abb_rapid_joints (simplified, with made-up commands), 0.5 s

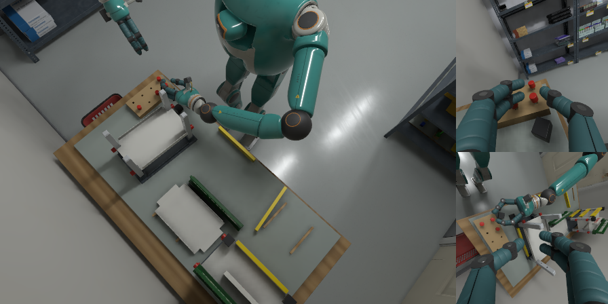R joints 144 69 -119 95 -21 59 138, 469 -90 316, 4 60 -80, 28 76 59, 23, tips 0 -21 145, 12 20 147, -12 20 147. L joints 82 54 -87 106 -2 19 142, 421 -68 86, -1 -96 -28, -92 12 -37, 23, tips 0 21 145, 12 -20 146, -12 -19 146. Torso joints 471. Base. Camera 736 526 1092, -25 -23 -94, -70 72 1
T_ROB_R: MoveAbsJ [144.0,68.7,-119.3,95.1,-21.4,58.9,137.9], v10, fine, tool0;
T_ROB_R: g_MoveTo 23.2;
T_ROB_R: Set_thumb [0.0,-20.8,145.4];
T_ROB_R: Set_index [11.5,19.5,146.7];
T_ROB_R: Set_middle [-11.5,19.5,147.1];
T_ROB_L: MoveAbsJ [81.7,54.0,-87.4,105.9,-1.7,18.6,141.5], v10, fine, tool0;
T_ROB_L: g_MoveTo 23.4;
T_ROB_L: Set_thumb [0.0,20.9,145.4];
T_ROB_L: Set_index [11.5,-19.7,146.3];
T_ROB_L: Set_middle [-11.5,-19.4,146.3];
Set_torso [471.5];
Set_base [0.0,0.0,0.0];

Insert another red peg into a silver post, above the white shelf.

T_ROB_R: g_MoveTo 23.4;
T_ROB_R: Set_thumb [0.0,-20.6,145.3];
T_ROB_R: Set_index [11.5,19.6,146.6];
T_ROB_R: Set_middle [-11.5,19.6,147.0];
T_ROB_L: MoveAbsJ [78.9,49.9,-86.8,102.3,-2.5,18.0,138.7], v60, fine, tool0;
T_ROB_L: g_MoveTo 23.9;
T_ROB_L: Set_thumb [0.0,21.2,145.0];
T_ROB_L: Set_index [11.5,-20.1,146.2];
T_ROB_L: Set_middle [-11.5,-19.9,146.3];
Set_base [0.1,0.0,0.0];
